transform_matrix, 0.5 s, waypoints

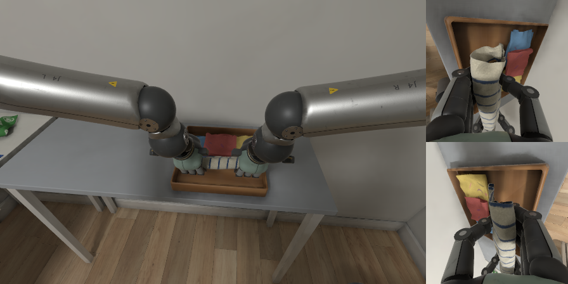R 576 -49 104, 56 13 -82, -82 0 -57, 0, tips 0 -8 143, 23 11 146, 0 10 146, -23 12 146. L 574 92 103, 56 -12 -82, 82 -1 57, 1, tips 0 7 142, 23 -10 146, 0 -12 146, -23 -13 147. Base. Camera 139 7 553, 75 7 -65, 9 -100 0
right matrix: 0.076 -0.822 0.564 0.576 -0.992 -0.004 0.127 -0.049 -0.103 -0.569 -0.816 0.104; gripper: 0.000; thumb: 0.000 -0.008 0.143; index: 0.023 0.011 0.146; middle: 0.000 0.010 0.146; ring: -0.023 0.012 0.146
left matrix: 0.075 0.822 0.564 0.574 0.993 -0.007 -0.121 0.092 -0.096 0.569 -0.817 0.103; gripper: 0.001; thumb: 0.000 0.007 0.142; index: 0.023 -0.010 0.146; middle: 0.000 -0.012 0.146; ring: -0.023 -0.013 0.147
base: 0.000 0.000 0.000

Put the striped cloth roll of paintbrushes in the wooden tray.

right matrix: 0.045 -0.918 0.394 0.572 -0.995 -0.006 0.099 -0.048 -0.088 -0.397 -0.914 0.093; thumb: 0.000 -0.005 0.142; middle: 0.000 0.007 0.145
left matrix: 0.036 0.916 0.399 0.570 0.995 0.003 -0.096 0.093 -0.090 0.401 -0.912 0.093; gripper: 0.000; thumb: 0.000 0.003 0.141; index: 0.023 -0.011 0.145; middle: 0.000 -0.009 0.145; ring: -0.023 -0.011 0.146
